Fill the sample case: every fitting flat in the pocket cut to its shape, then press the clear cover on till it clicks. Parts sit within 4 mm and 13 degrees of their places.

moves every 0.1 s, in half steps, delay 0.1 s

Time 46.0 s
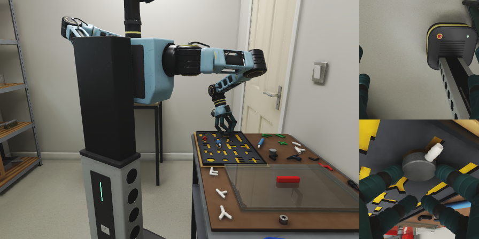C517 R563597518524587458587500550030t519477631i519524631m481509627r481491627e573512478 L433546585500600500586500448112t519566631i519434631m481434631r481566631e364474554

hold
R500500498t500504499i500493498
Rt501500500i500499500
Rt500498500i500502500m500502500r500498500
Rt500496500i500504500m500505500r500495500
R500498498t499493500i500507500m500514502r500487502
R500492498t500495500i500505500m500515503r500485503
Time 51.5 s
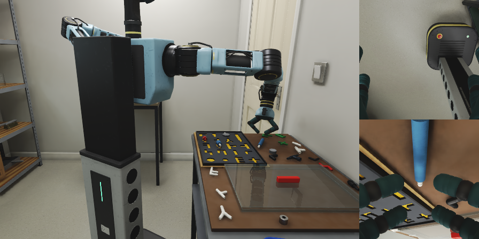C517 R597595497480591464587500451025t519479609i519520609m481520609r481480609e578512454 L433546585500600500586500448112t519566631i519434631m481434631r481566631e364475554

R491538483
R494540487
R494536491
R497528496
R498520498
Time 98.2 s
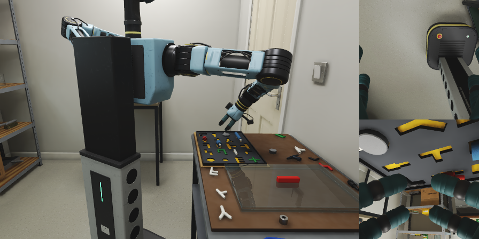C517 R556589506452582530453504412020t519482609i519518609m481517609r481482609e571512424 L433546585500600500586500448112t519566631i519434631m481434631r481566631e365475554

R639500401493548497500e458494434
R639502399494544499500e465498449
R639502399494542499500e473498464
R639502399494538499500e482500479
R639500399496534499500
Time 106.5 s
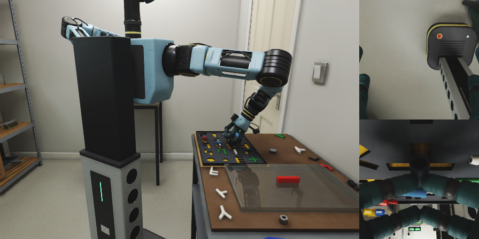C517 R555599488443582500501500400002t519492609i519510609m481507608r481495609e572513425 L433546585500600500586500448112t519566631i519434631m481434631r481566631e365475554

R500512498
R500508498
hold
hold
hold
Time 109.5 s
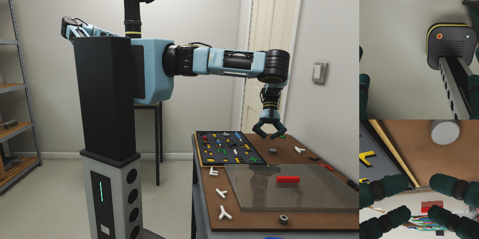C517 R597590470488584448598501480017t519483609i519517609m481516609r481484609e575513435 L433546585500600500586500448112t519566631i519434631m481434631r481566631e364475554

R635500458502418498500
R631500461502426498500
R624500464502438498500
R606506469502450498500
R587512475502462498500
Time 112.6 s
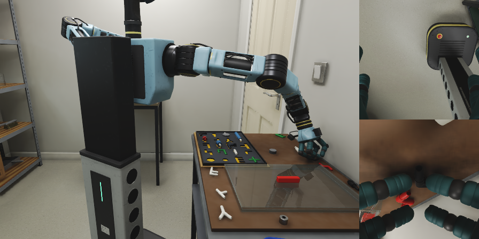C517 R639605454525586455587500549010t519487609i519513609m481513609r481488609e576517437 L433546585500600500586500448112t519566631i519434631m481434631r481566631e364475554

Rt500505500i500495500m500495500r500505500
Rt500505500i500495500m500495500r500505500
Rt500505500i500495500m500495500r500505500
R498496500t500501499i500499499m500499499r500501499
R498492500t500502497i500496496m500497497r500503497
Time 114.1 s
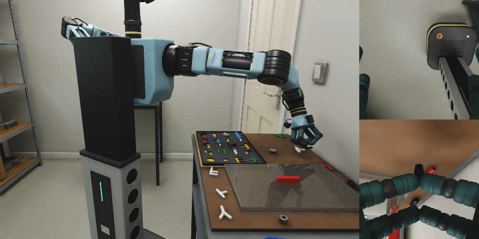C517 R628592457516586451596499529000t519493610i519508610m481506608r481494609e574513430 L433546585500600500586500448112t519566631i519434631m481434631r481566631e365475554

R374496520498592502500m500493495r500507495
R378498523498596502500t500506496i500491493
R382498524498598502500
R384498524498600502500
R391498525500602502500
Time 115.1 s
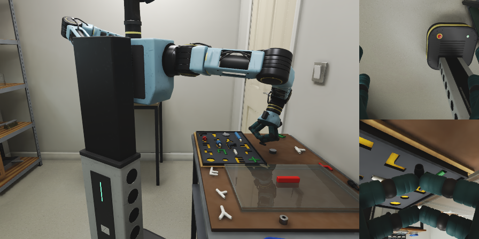C517 R582591468456586475550500413000t519493610i519508610m481506608r481495608e571512423 L433546585500600500586500448112t519566631i519434631m481434631r481566631e365475554

R439514525501580504500
R451524521501566504500
R466532514500546502500
R481530507500528500500
R490522502
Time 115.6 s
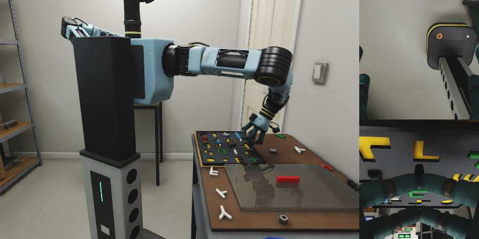C517 R572595473449586498504500400000t519493610i519508610m481506608r481495608e567512415 L433546585500600500586500448112t519566631i519434631m481434631r481566631e365475554

Rt500504497i500493494m500495497r500505497
Rt500503498i500495496m500497498r500503498
hold
hold
R498502500497500505500
R498506502494500511500
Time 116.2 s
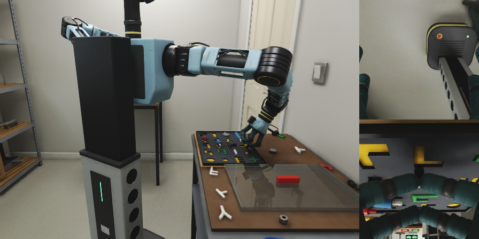C517 R571597473449586500500500400000t519493610i519508610m481506609r481494609e567512415 L433546585500600500586500448112t519566631i519434631m481434631r481566631e365475554

R496512503491498516500
R496516501491498516500
R498516500492498512500
R500516498
R500512498
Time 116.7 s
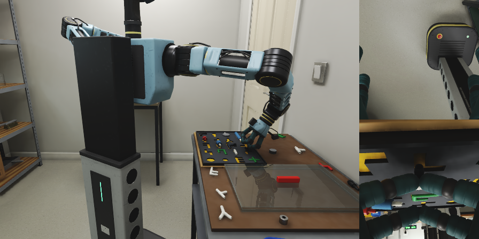C517 R571599473441581495501495400000t519493610i519508610m481506609r481494609e570513421 L433546585500600500586500448112t519566631i519434631m481434631r481566631e365475554

R500508498
hold
hold
hold
R498500498t500502499i500496497m500498499r500502499
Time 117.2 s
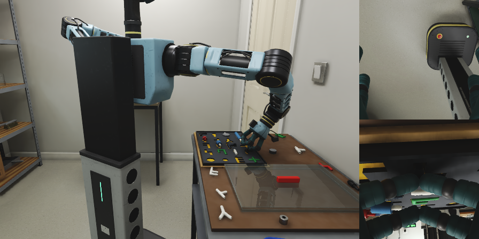C517 R571601473440580494502494400000t519493610i519508610m481506609r481494609e571513423 L433546585500600500586500448112t519566631i519434631m481434631r481566631e365475554

R498502498t500501500i500499499m500499500r500501500
R498500498t500499500i500501500m500501500r500499500
Rt500497500i500504500m500503500r500497500
R498494498t500494500i500506500m500505499r500494499
R498490498t500492500i500508500m500509500r500491500
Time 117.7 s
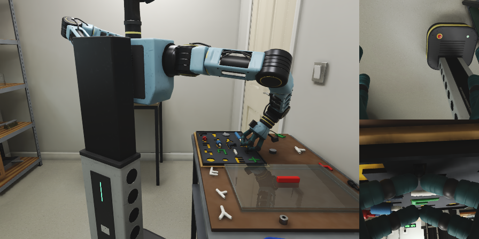C517 R571601473440580494502494400003t519491610i519510610m481508609r481492609e571513423 L433546585500600500586500448112t519566631i519434631m481434631r481566631e365475554

R498484498
R500474498m500505500r500495500
R499460492500502500500
R497448480500508500500
R494444452502520498500t500500499i500500499
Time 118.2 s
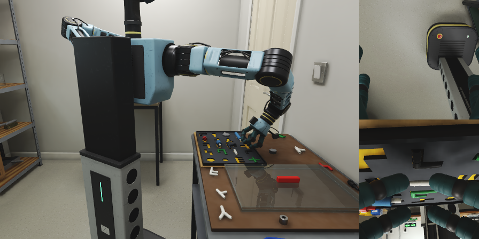C517 R571597473441580494501494400017t519484610i519517610m481516609r481484609e570513421 L433546585500600500586500448112t519566631i519434631m481434631r481566631e365475554

R493448422502532498500e428490401
R493464388501546496500e405486382
R491482364501556496500e385486384
R488494350501560496500e374480396
R490498346501560494500e369478411
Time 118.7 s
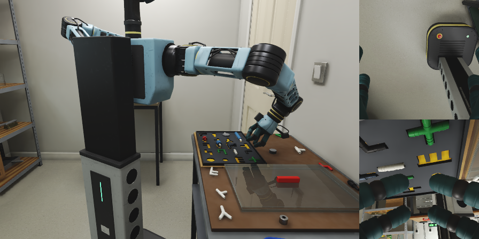C517 R570589454444582512474496404017t519484609i519517609m481516609r481483609e555510402 L433546585500600500586500448112t519566631i519434631m481434631r481566631e365475554

R491500343499558494500e376482430
R491500343499558494500e388478448
R491500343497556494500e409456467
R491502343497554494500e441436486
R495500343497552494500e465424500
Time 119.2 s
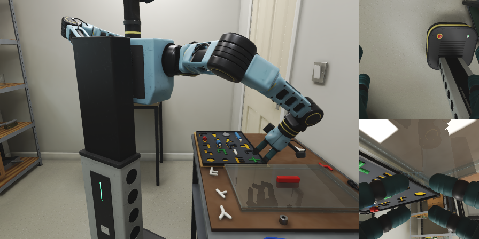C517 R568589423457584533437498423017t519484609i519517609m481516609r481483609e530505387 L433546585500600500586500449112t519566631i519434631m481434631r481566631e365475554

R497500342497552494500e490428510
R497498342495550493500e506444513
R499500342495548493500e512470510
R498498350493544493500e506498501
R499500362495540495500
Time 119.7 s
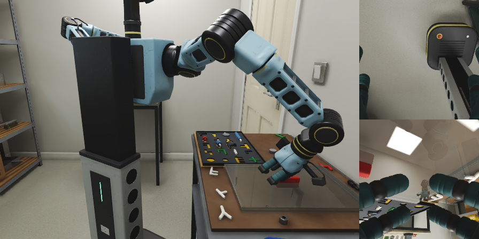C517 R568589392474586544414499450017t519484609i519517609m481516609r481483609e527493388 L433546585500600500586500448112t519566631i519434631m481434631r481566631e365475554

R497510387495532497500
R495520412498526498500
R496528444498516498500
R499528470
R500522488498504500500
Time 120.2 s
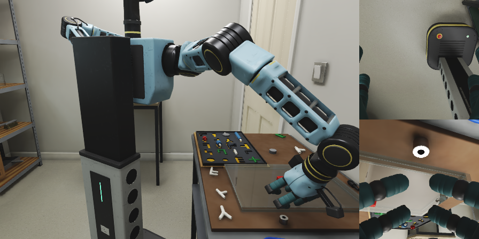C517 R567591372485587547405501468017t519484609i519517609m481516609r481483609e528500387 L433546585500600500586500448112t519566631i519434631m481434631r481566631e365474554

hold
R500504500498500500500
hold
hold
hold
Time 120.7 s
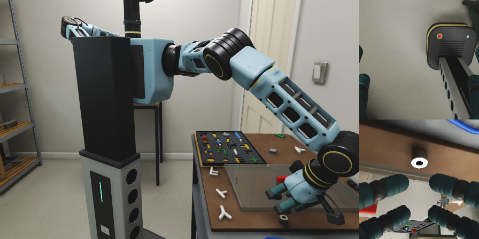C517 R568594370485587546405500469017t519484609i519517609m481516609r481483609e528503387 L433546585500600500586500448112t519566631i519434631m481434631r481566631e365474554

hold
hold
R500500502
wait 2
R497506507t500493500i500507500m500507500r500494500
R494512513
R491520518i500505500
R492526522m500502500
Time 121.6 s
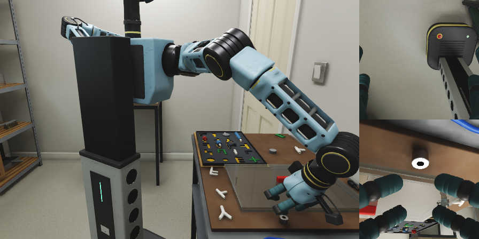C517 R567596372485587546405500469028t519478609i519522609m481522609r481479609e528503387 L433546585500600500586500448112t519566631i519434631m481434631r481566631e365474554

R492530522
R493534519r500499500
R494532513
R495528507
R498522502
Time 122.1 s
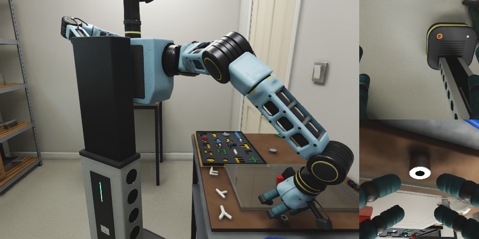C517 R566601375485587546405500469030t519477609i519523609m481523609r481477609e528505387 L433546585500600500586500448112t519566631i519434631m481434631r481566631e365474554

R498516500
hold
hold
hold
Rt500506500i500494500m500494500r500506500
Rt500504500i500497500m500497500r500503500
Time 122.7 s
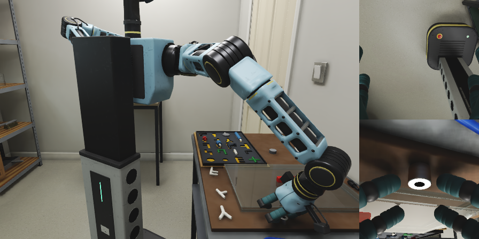C517 R566604376485587546405500469030t519477609i519523609m481523609r481477609e528507387 L433546585500600500586500448112t519566631i519434631m481434631r481566631e365474554

Rt500502499i500496498m500496498r500504498
Rt500504498i500493497m500493497r500507497
Rt500504498i500493497m500493497r500507497
hold
Rt500504499i500495498m500496498r500504499
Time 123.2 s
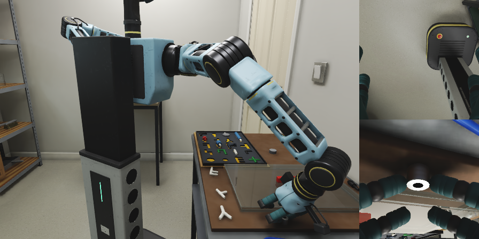C517 R566605376485587546405500469017t519483608i519516607m481515607r481485606e528507387 L433546585500600500586500448112t519566631i519434631m481434631r481566631e365474554

R500496500m500497499
R500492500r500503500
R500484500t500504498i500495498m500498500
R498478502
R498470502t500504498i500494498r500501500
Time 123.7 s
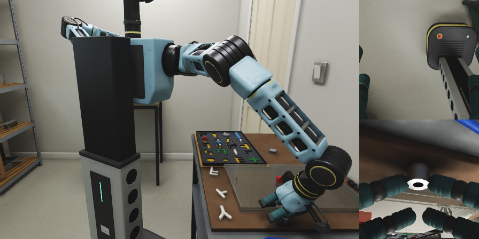C517 R566604375485587546405500469015t519484608i519515607m481511605r481489606e528507387 L433546585500600500586500448112t519566631i519434631m481434631r481566631e365474554

R497460507500496500500
R491448520500488500500
R484438537500478500500
R475442567500460500500e499412518
R466452595502446500500e524400534
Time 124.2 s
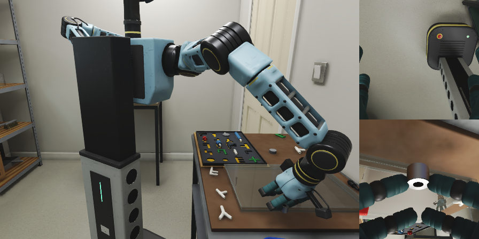C517 R565596378483588545407500464014t519484608i519514608m481510605r481490605e526498387 L433546585500600500586500448112t519566631i519434631m481434631r481566631e365474554

R458470619502432502500e547398551
R450486634502426502500e552414554
R448496643502422502500e543432549
R446500647502420502500e540450546
R447500649502420502500e542462543
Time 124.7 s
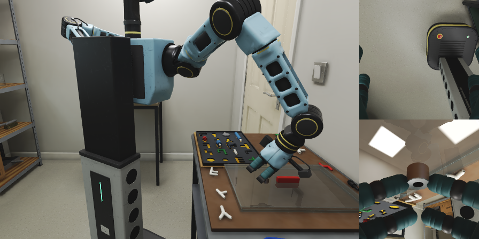C517 R557589400465588533431500427014t519484608i519514608m481510605r481490605e533479395 L433546585500600500586500448112t519566631i519434631m481434631r481566631e365475554

R447500651502422502500
R449498653502424502500
R451500653502426502500
R454502644502432500500
R458506633502440500500
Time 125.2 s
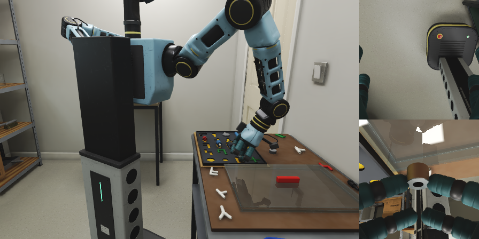C517 R548589427453587512474499403014t519484608i519514608m481510605r481490605e544474405 L433546585500600500586500448112t519566631i519434631m481434631r481566631e365475554

R466520607504452499500
R475536579504466499500
R484542549504480499500
R492538526502490500500
R496524511
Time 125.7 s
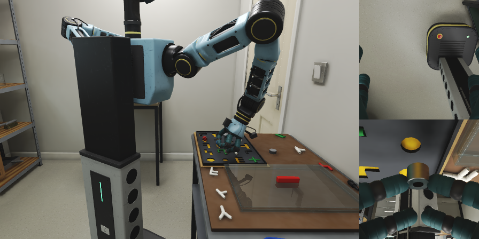C517 R541594451452587494512500401014t519484608i519514608m481510605r481490605e558483412 L433546586500600500586500448112t519566631i519434631m481434631r481566631e365475554

hold
Ri500494496m500499500
R498500498
hold
hold
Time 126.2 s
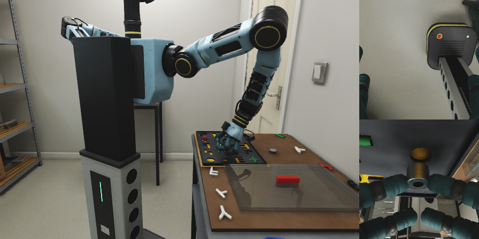C517 R541597452452587493514500401014t519484608i519514608m481509605r481490605e560486413 L433546585500600500586500448112t519566631i519434631m481434631r481566631e365475554

hold
hold
R499498496
hold
R499500496
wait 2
R497504496
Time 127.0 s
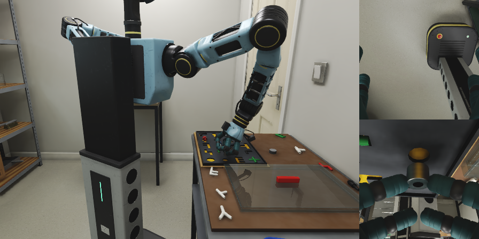C517 R541597452452587493514500401014t519484608i519514608m481509605r481490605e560486413 L433546585500600500586500448112t519566631i519434631m481434631r481566631e365475554

R495508497
R495514497
R495518497
R497520496
R498518498
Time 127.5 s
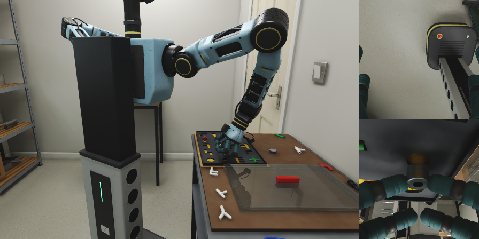C517 R541600452452587493514500401014t519484608i519514608m481509605r481490605e561487414 L433546585500600500586500448112t519566631i519434631m481434631r481566631e365475554

R500514498
hold
R498504498
R498502498
hold
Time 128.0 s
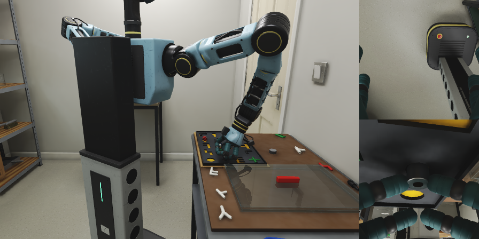C517 R541602452452587493514500401014t519484608i519514608m481509605r481490605e563490414 L433546585500600500586500448112t519566631i519434631m481434631r481566631e365475554

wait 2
Rt500502499i500497498
R498500498t500501500i500501500
Rt500498500i500502500m500502500r500498500
Rt500496500i500504500m500505500r500495500
R500498498t500492500i500507500m500511501r500489501
R500494498i500507500m500511502r500490502
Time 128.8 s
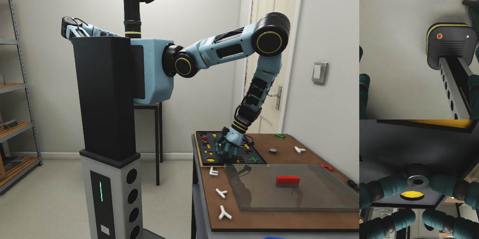C517 R541602452452587493514500401021t519481609i519518608m481512605r481487606e563490414 L433546585500600500586500448112t519566631i519434631m481434631r481566631e365475554

R500484498t500497501m500509503r500492503
R500474498r500495502
R502458498500508500500e475468484
R510446496500520502500i500500501m500502501r500498501
R523440494500544502500
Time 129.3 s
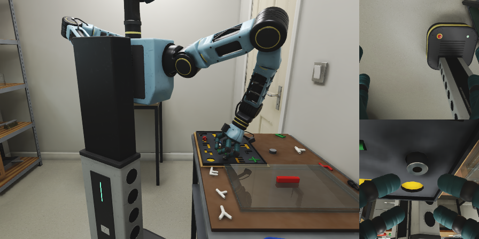C517 R541598451452587494512500401031t519476610i519524609m481522608r481477608e561487413 L433546585500600500586500448112t519566631i519434631m481434631r481566631e365475554

R539444491501568504500
R557458488501590506500
R569474486503606506500
R580486482503614506500
R585494477505616505500
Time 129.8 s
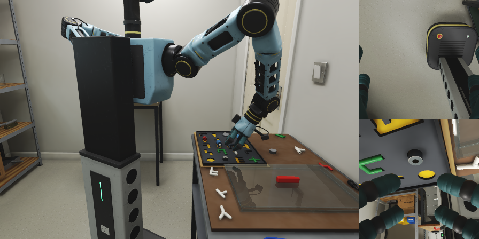C517 R551589450453586521459500409031t519476610i519524609m481523609r481477609e550478407 L433546585500600500586500448112t519566631i519434631m481434631r481566631e365474554

R589496475505616503500e455508461
R593498472505614503500e455512461
R594498468504614501500
R597498465506614501500
R601498460506612501500
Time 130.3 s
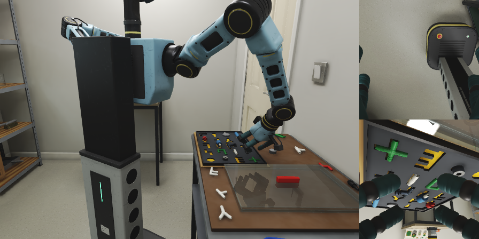C517 R570588446482584552406500467031t519476610i519523609m481523609r481477609e541479400 L433546585500600500586500448112t519566631i519434631m481434631r481566631e365475554

R604498458506612499500
R606500453506610499500
R607498451504610497500
R611498446504608497500
R612498444503606495500
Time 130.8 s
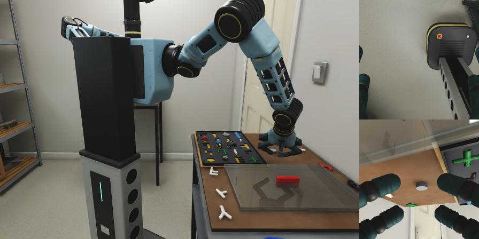C517 R593588436525582552410500543031t519476610i519523609m481523609r481477609e535481395 L433546585500600500586500448112t519566631i519434631m481434631r481566631e365475554

R616498441503604495500
R619498437503604493500
R623498434501600494500
R625498434501596494500
R623498434499588494500
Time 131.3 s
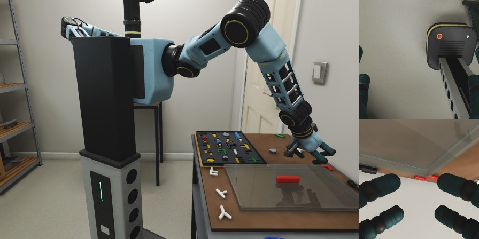C517 R617588423556580524461500592031t519476610i519523609m481523609r481477609e539484396 L433546585500600500586500448112t519566631i519434631m481434631r481566631e365475554

R617500439499576494500
R601506448499560496500
R580516460499546496500
R554524474499530496500
R530526487
